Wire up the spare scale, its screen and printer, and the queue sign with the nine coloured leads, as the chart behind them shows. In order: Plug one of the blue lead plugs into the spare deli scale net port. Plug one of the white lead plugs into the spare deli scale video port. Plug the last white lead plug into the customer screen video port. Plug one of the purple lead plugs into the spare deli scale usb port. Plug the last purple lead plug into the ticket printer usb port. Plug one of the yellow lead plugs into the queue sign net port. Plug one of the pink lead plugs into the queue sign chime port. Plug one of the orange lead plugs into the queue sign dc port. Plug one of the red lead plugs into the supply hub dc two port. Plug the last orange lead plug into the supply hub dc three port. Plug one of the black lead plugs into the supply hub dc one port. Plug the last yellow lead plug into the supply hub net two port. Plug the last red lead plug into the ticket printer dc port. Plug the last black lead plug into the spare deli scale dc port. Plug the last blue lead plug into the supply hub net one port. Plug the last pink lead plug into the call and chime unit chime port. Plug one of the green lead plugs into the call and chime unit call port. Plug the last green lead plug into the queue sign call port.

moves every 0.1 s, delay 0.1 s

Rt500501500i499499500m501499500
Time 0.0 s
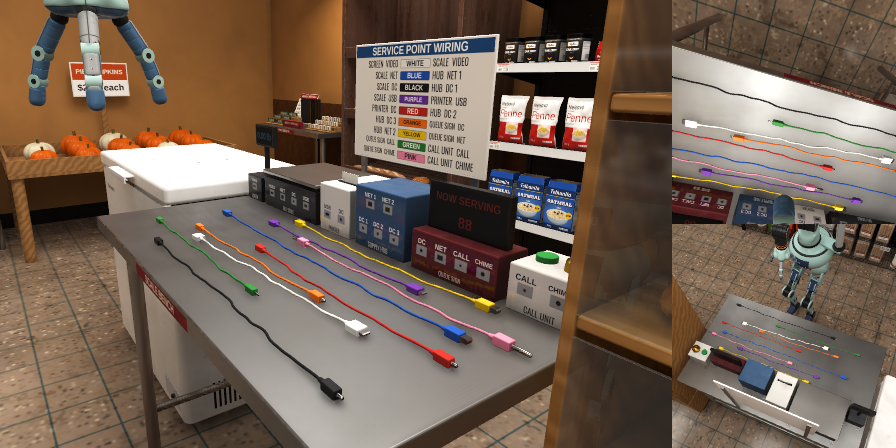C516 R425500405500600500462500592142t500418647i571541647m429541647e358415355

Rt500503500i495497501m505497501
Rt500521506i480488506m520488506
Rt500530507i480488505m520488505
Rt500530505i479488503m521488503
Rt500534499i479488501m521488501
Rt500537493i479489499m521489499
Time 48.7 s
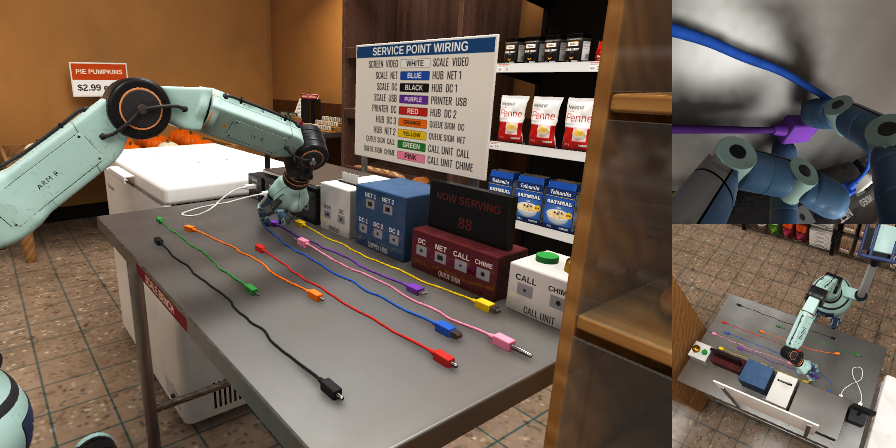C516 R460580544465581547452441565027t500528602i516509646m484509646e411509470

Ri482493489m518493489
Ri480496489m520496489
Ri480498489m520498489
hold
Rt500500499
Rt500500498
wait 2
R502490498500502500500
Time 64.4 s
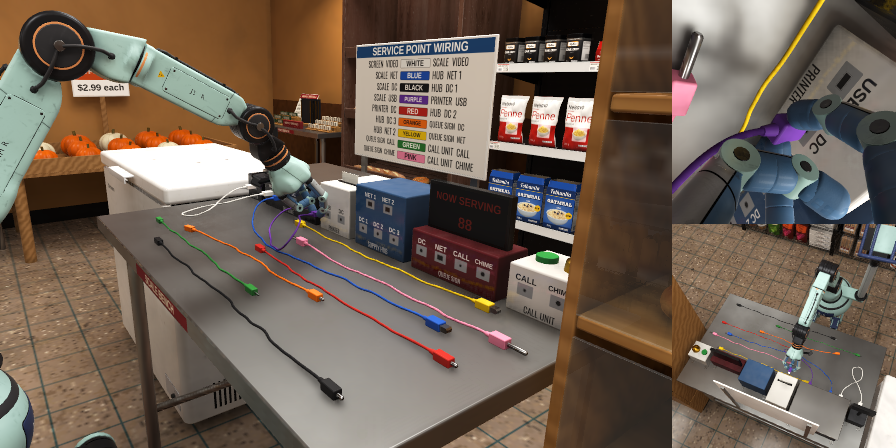C516 R485568522548581533566442547022t500528602i514503643m486503643e387485458

hold
R497504509502500499500
R494508518504501497500
R494510519504501496500
R495509518504501497500
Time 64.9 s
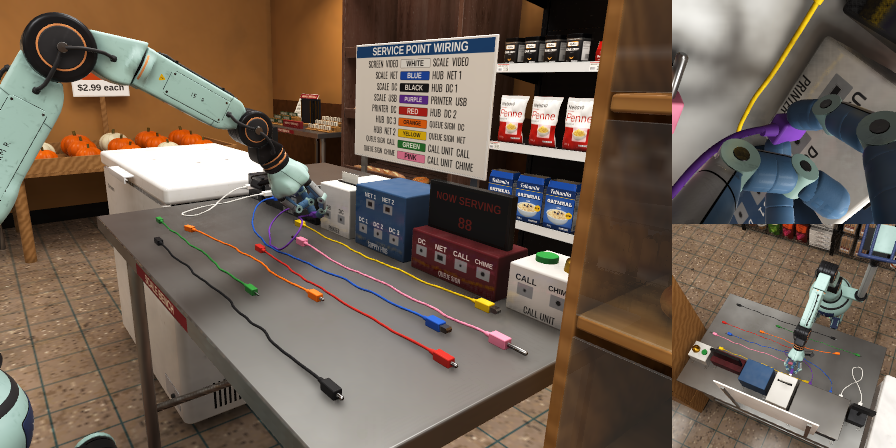C516 R484569526550579536565439545022t500528602i514503643m486503643e387486459

R499506513
R502503508501500499500
R504501504
R505500503
R506499504
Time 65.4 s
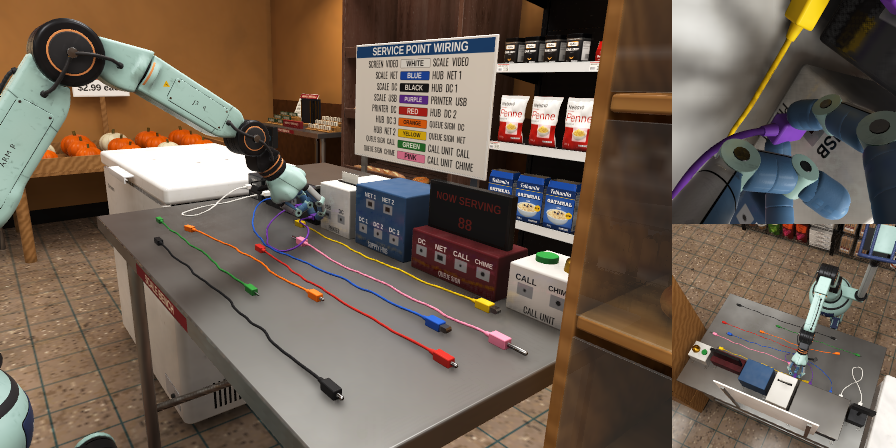C516 R484572532553576538563435542022t500528602i514503643m486503643e388487461

R506500504
R505501504
R506500504
R505500504
hold
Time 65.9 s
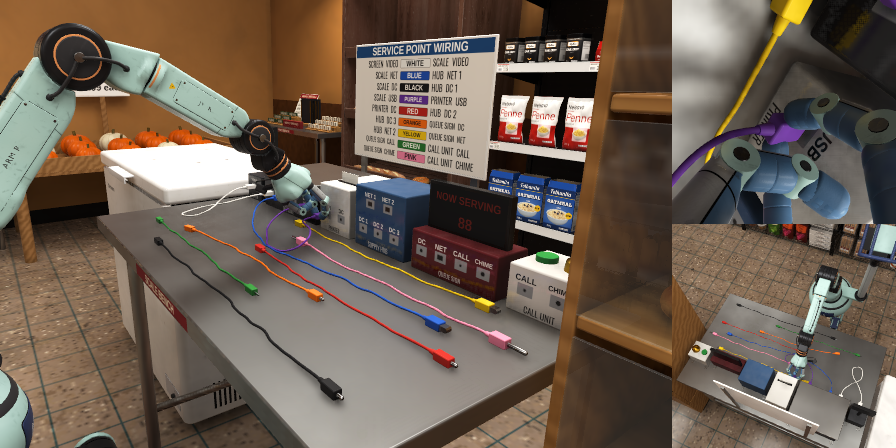C516 R486572534553576538563435542022t500528602i514500642m486501642e390489463

hold
R505501503500499500500
R508500505500498500500
R509501506
R509501507500499500500
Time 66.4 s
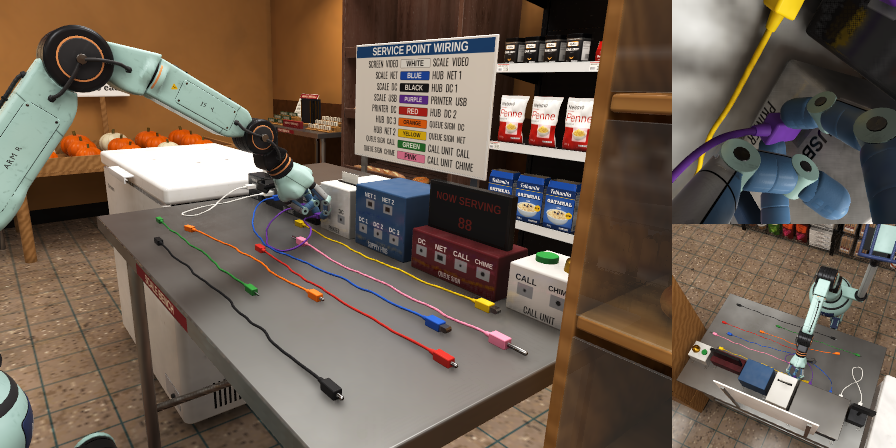C516 R488571534552576539563435543022t500528602i514497641m486498641e392490463

hold
hold
hold
R502501502
R500501500
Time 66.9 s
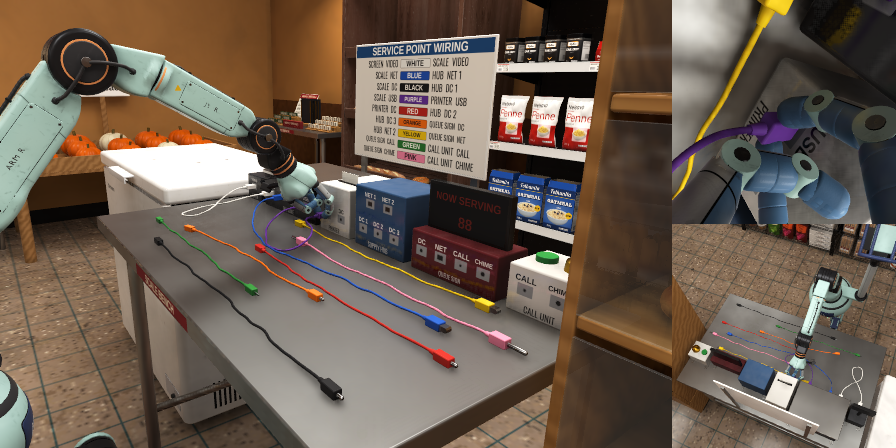C516 R489571535552576539563436544022t500528602i514496640m486497640e392490464

R498501499
R497501498
hold
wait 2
Ri508505498m492505498
hold
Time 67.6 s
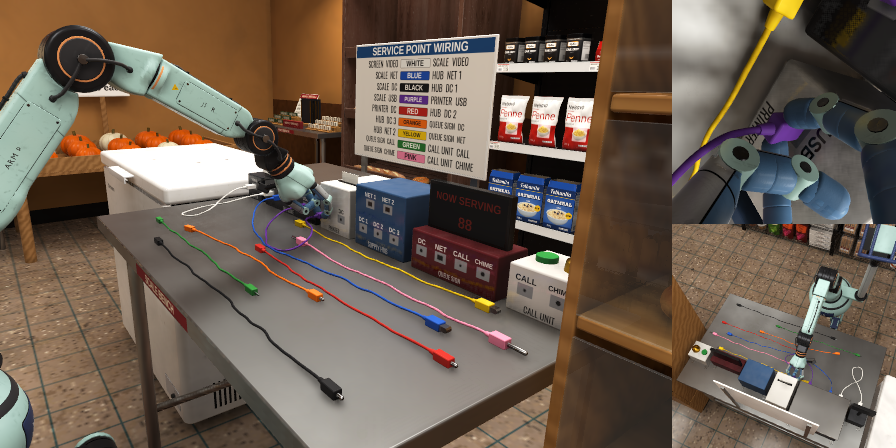C516 R488571534552576539562435544022t500528602i514501643m486501642e391489463

Ri508505498m492505498
Ri510507501m490507501
Rt500500498i503505504m497505504
Ri497503504m503503504
Ri494501503m506501503
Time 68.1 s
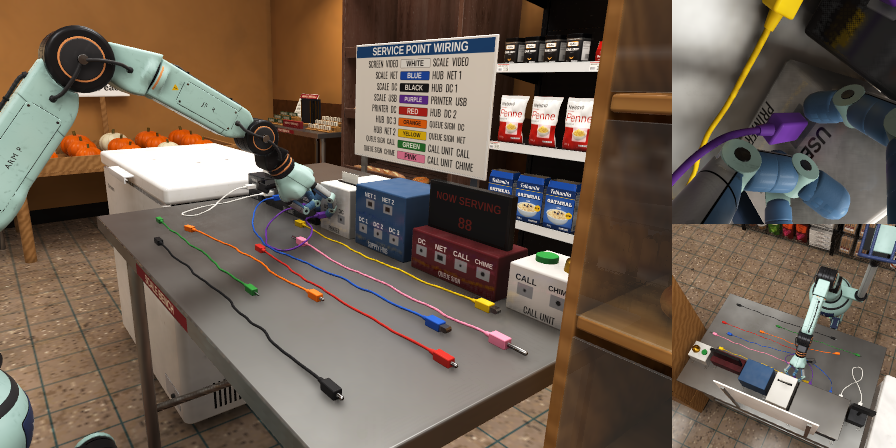C516 R488571534552576539562435544039t500528602i526509642m475509642e391489463

Ri496501503m504501503
Rt500500501i498501502
Rm501502503
Rt500500502i498502501m501503503
Ri498503501m500504502
R499500499i498504501m499506502
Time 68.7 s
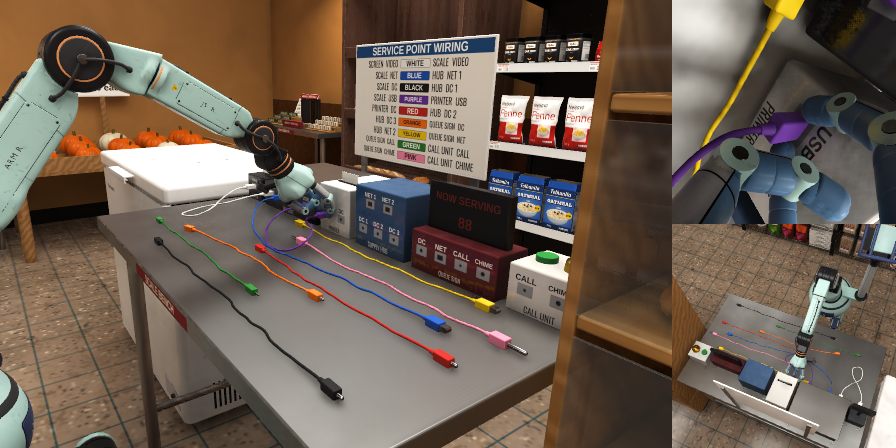C516 R487571534552576539562435544033t500528602i520510647m481510647e391489463

R492494493i499504500m498507500
R484488483m498506499
R479488471499501501500i501499499m499499498
R480491462498502502500i502497500m500496499
R486495456497503502500
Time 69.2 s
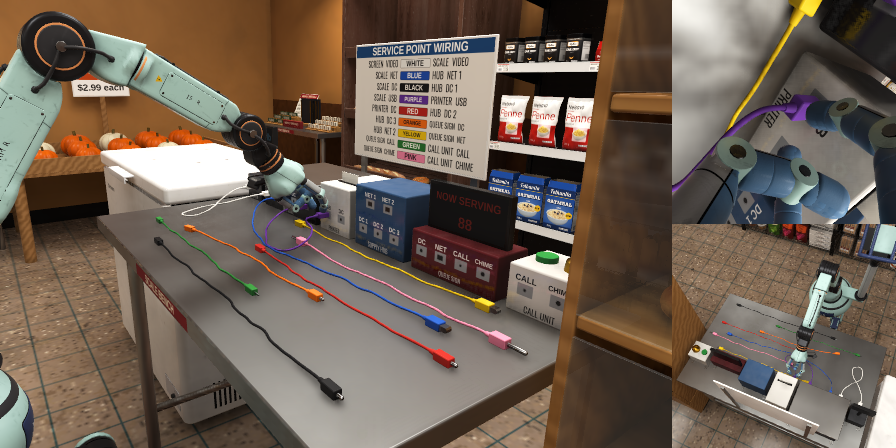C516 R481568527552576539563435544036t500528603i518514647m480516647e385484457

R492498453497503502500
R497501453498503503500m501499500
R501505457498503502500
R502512470497503502500
R501518484498503502500
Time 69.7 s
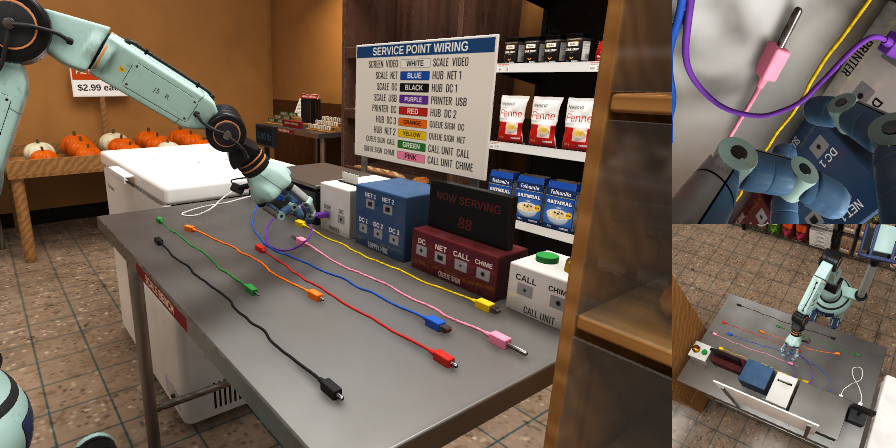C516 R477568501551580533568440542034t500528603i520511647m480512647e376478449

R500514493
hold
hold
hold
R502508498
